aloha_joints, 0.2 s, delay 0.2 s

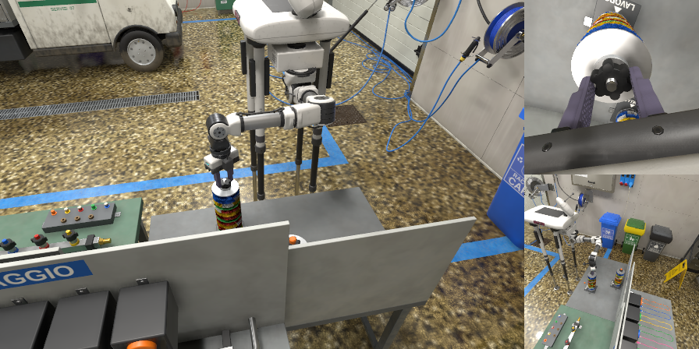R joints -1 105 89 87 -105 -92 -116, 642 -387 324, -1 0 -100, -49 87 0, 40. Torso joints 669. Base. Camera 1514 -416 1079, -75 14 -65, 20 98 -2
[-0.015, 1.836, 1.545, 1.518, -1.840, -1.610, -2.028, 0.37, 0.669, 0.000, 0.000, 0.000]

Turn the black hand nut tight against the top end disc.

[-0.013, 1.779, 1.486, 1.517, -1.784, -1.663, -1.207, 0.01, 0.669, 0.000, 0.000, 0.000]
